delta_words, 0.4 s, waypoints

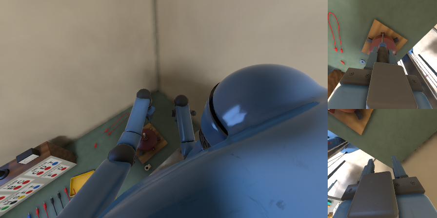R 96 760 416, 0 100 0, 4 0 100, 52. L -106 722 424, -1 100 0, 86 0 -51, 30. Base. Camera 960, 0 83 56, 100 0 0

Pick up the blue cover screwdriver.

R right 0 L right 1 down 6 away 9 cw 2 tipright 1 close 10 B500500500
